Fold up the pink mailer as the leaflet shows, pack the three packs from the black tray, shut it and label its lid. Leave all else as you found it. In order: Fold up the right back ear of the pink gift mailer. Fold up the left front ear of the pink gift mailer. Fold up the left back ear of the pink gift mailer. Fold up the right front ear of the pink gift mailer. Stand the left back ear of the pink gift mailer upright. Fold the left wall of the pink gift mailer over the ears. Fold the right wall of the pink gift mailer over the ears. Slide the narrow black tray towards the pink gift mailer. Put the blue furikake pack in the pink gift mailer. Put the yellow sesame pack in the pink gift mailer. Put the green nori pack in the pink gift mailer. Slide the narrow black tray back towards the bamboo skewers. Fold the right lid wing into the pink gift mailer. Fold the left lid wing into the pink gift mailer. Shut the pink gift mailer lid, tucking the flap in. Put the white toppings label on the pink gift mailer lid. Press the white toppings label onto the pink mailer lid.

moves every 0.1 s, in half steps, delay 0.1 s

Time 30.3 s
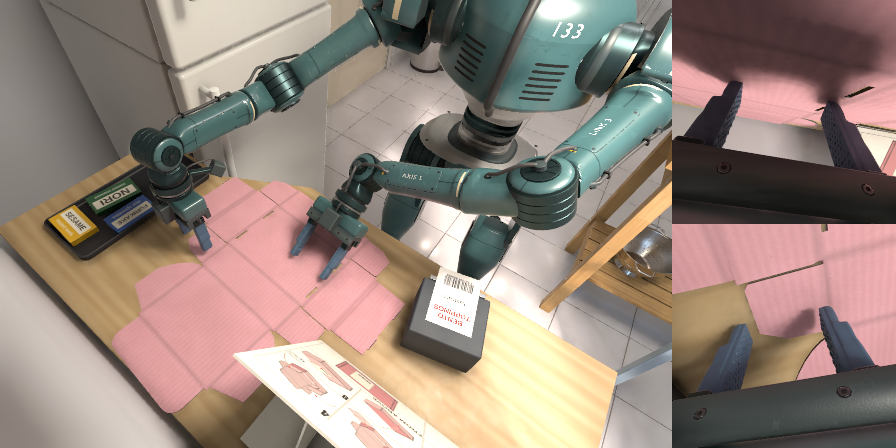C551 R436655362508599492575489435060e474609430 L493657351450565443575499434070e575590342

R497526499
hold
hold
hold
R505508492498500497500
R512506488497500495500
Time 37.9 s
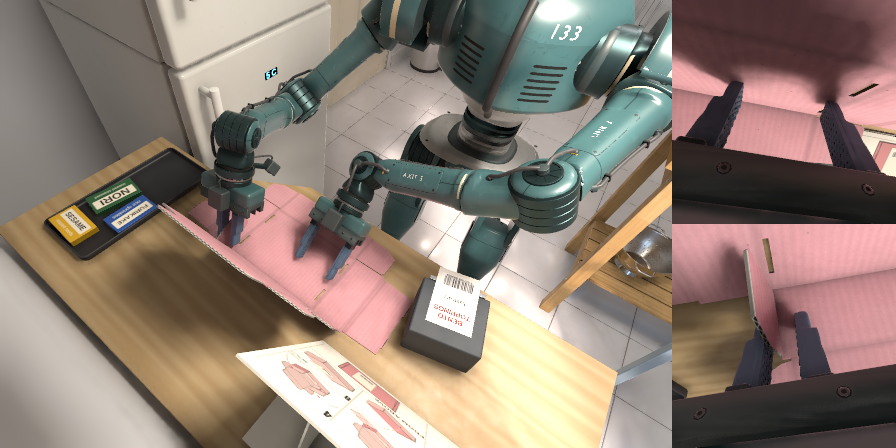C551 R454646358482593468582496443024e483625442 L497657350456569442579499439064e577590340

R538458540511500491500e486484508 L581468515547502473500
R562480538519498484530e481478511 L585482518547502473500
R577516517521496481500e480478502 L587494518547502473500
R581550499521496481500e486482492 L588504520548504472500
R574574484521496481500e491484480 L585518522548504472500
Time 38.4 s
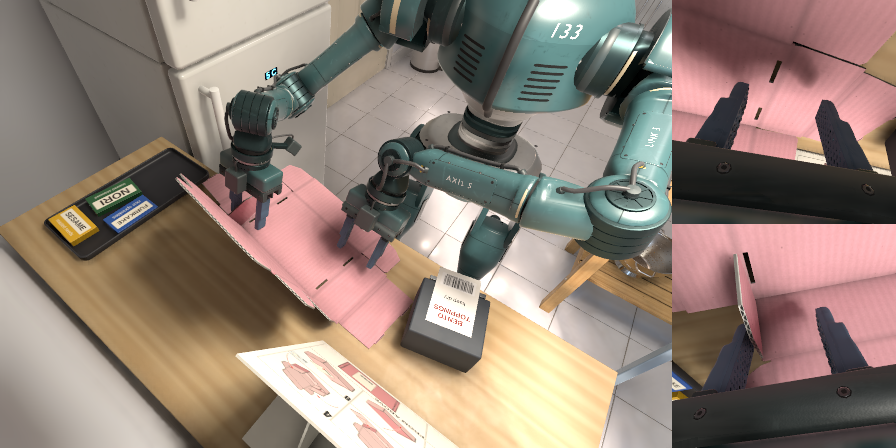C551 R466640365488598482579498439060e479620442 L519650354477595477580505440060e593583325

R553572483519498484500e494486478 L568522521541502476500
R524542493e497494488 L536516514522500487500
hold
R500502500499498498500
hold
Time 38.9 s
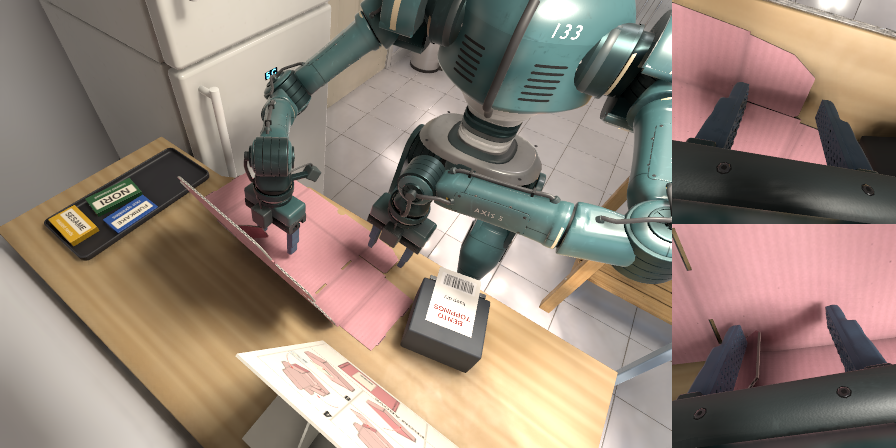C551 R478653363499600495580498440070e477617439 L533653358493600505580509441060e603587320

hold
hold
R500500500
L502502499
hold
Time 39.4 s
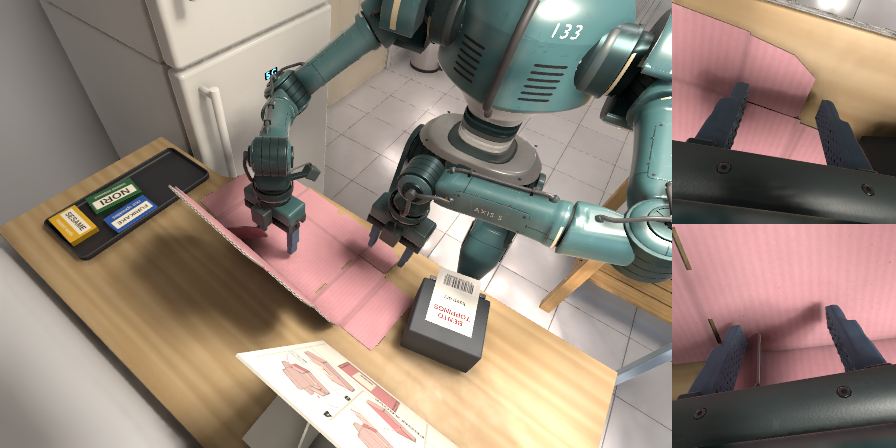C551 R478653362499600495580497441070e477617439 L533653358493600505580509441060e602587320

hold
hold
hold
R501502497 L502502499 B500501499
R501502495 L502502496 B500501496
R504500491500498500500 L504500495500498500500 B500501494
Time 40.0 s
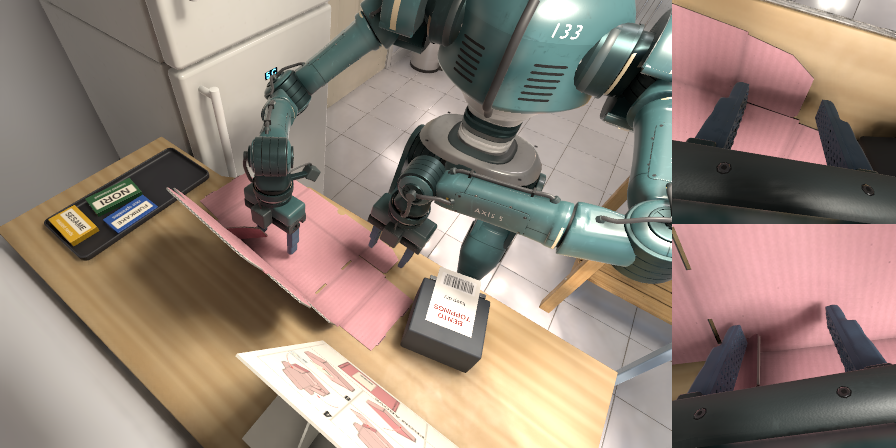C551 R478653362499600495580497441070e477618439 L533654358493600505580509441060e603587320

R505500488500496500500 L504500495499496498500 B500502492
R505500485499496498500 L504500495499496498500 B500503490
R506500483499496498500 L508500493500496500500 B500503488
R508502482500494500500 L509500492500494500500 B500503487
R508502479500492500500 L509500492500494500500 B500503485
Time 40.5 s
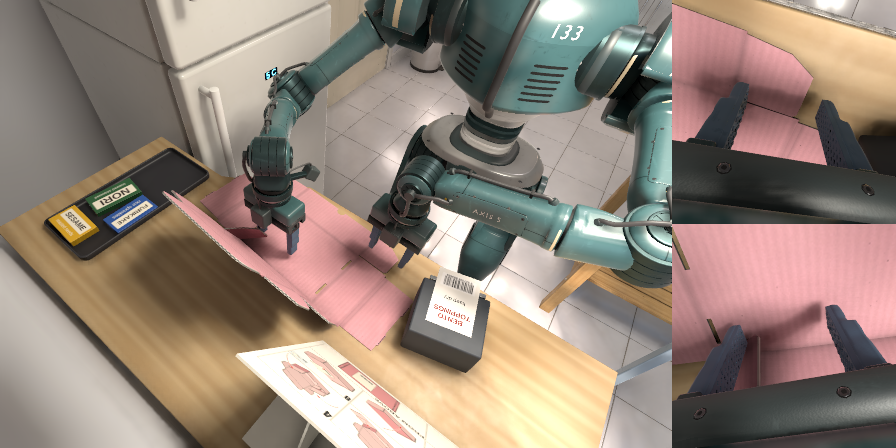C551 R478653362500600494580497440070e479617438 L533653358493600504580508441060e601587318

R509500476500492500500 L510500489502494499500 B500504483
R509500476500494500500 L512500488502492499500 B499504482
R513500474500492500500 L512502488500492500500 B499505481
R512500472500492500500 L512500488500492500500 B500505479
R512502470500492500500 L513500487500492500500 B500505478
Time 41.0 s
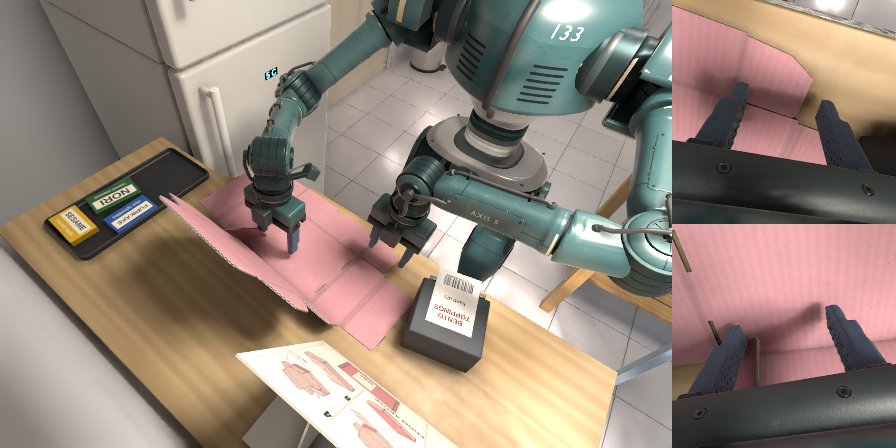C551 R478653362500600495581497441070e483617438 L533653358494600505580508441060e600587315

R512502470500492500500 L515502486500490500500 B500505478
R512500470500490500500 L515500486500490500500 B500505477
R514500469500490500500 L513500487500492500500 B500506476
R513500467500490500500 L512500486500490500500 B500506477
R514502469500490500500 L515500486500490500500 B500505477
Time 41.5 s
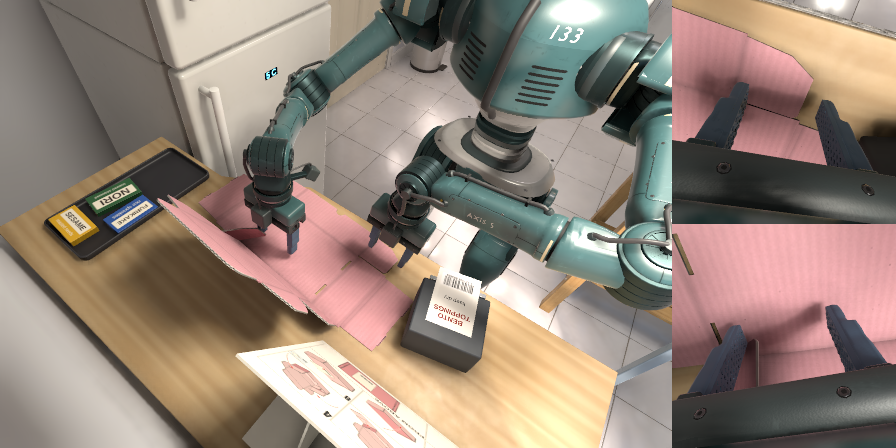C551 R478653362500600495580497441070e488616438 L533654358494600505580508441060e596587311

R512500470500492500500 L515500486500492500500 B500505477
R512500470499492498500 L513500487500492500500 B500506477
R512500470499490498500 L513500487500490500500 B500506477
R512500470498490501500 L515500486500490500500 B500505478
R512500472498492501500 L513500487500492500500 B499504479
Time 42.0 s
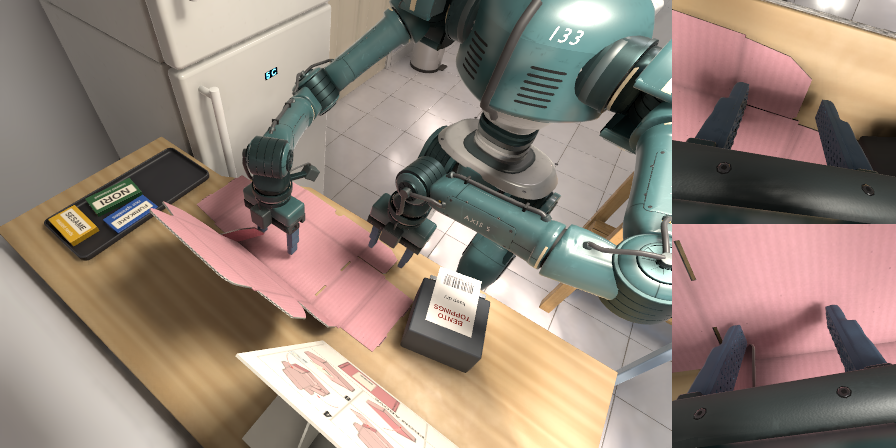C551 R478653362500600495581497441070e493615437 L533653358493600505580508441060e593587307

R511500475500494500500 L512500488500492500500 B499504480
R511500475500492500500 L510500489500494500500 B500504482
R509500476500492500500 L510500489500494500500 B500504483
R508502479500494500500 L508502490500494500500 B500504484
R508500482500496500500 L508500493500494500500 B500504486
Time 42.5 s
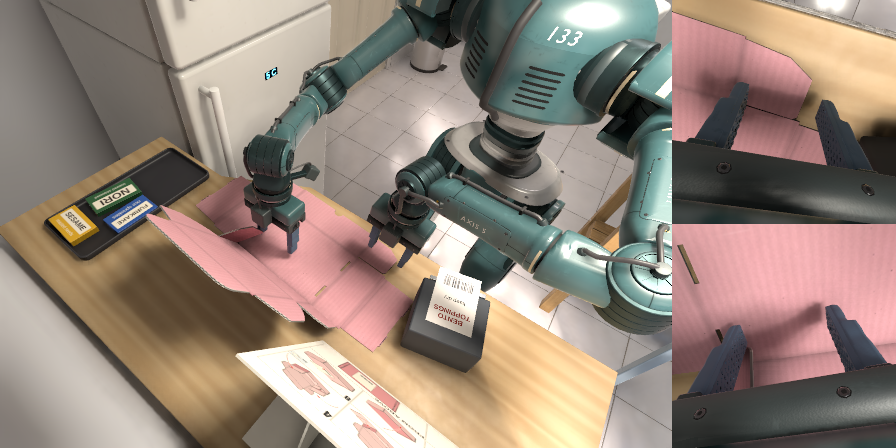C551 R477653363500600495580497441070e497613437 L533653358493600505580508441060e590587303

R506500483500496500500 L508500493 B500503489
R505500485500496500500 L506500494500496500500 B500502490
R504500491500496500500 L505500497 B500502492
R503500494 L503500498500498500500 B500501494
R501500495 B500501496
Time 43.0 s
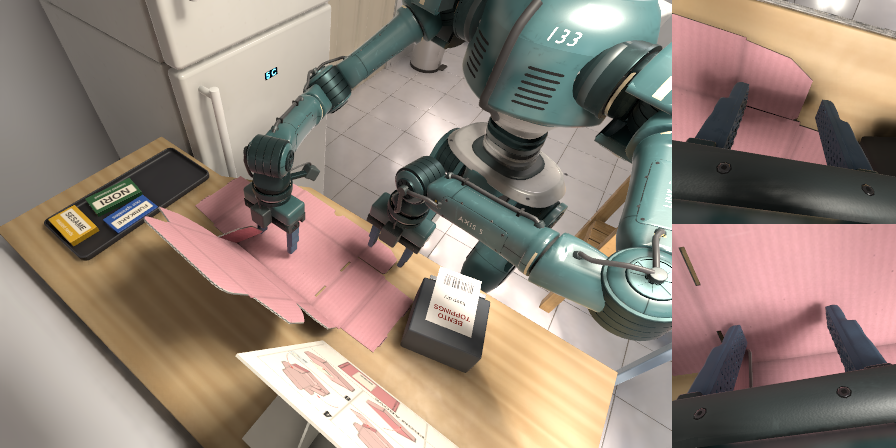C551 R477653363500600495580497440070e499612437 L533653358493600505580508440060e588587302

R501500497 L502500499
hold
hold
hold
R506514515500506500500 L503514505500506500500
R513526527500510500500 L505530509500512500500
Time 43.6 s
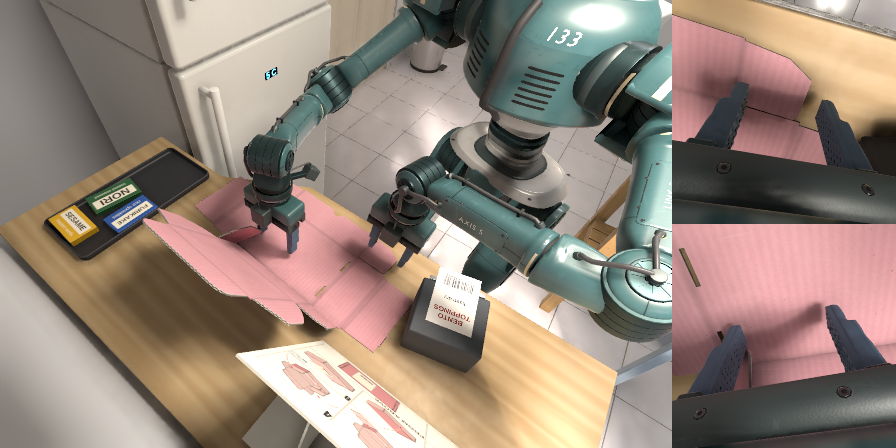C551 R477653363500600495580497440070e500612437 L533653358493600505580508440060e588587301

R509528523500508500500 L504532507
R502522508 L501524502
R500514500 L495514503
L490506506
R495510499 L482506506
